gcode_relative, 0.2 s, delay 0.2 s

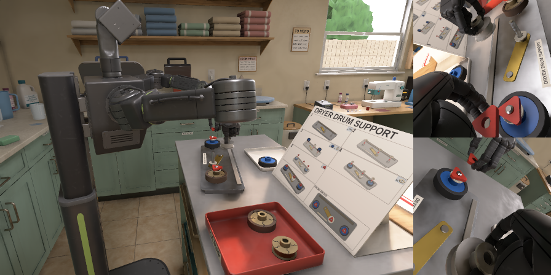R 442 -123 111, 1 0 -100, 66 75 1, 10, tips 14 23 91, 15 55 91, 5 38 53, -8 35 47, -18 35 43. L 492 85 111, 0 0 -100, -13 99 0, 29, tips 13 -19 104, 19 -61 105, 5 -61 105, -9 -36 47, -18 -35 43. Base. Camera -36 -900 434, 42 85 -31, 90 -45 -1

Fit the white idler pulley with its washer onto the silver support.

T1 G91 G1 X0.0 Y0.0 Z0.0 A0.0 B0.0 C0.0 S0.0
T2 G91 G1 X0.0 Y0.0 Z0.0 A0.0 B0.0 C0.0 S14.0
T2 M100 (thumb) -1.6 -0.1 0.0
T2 M100 (index) 0.5 -0.9 0.0
T2 M100 (middle) 0.1 -1.0 1.0
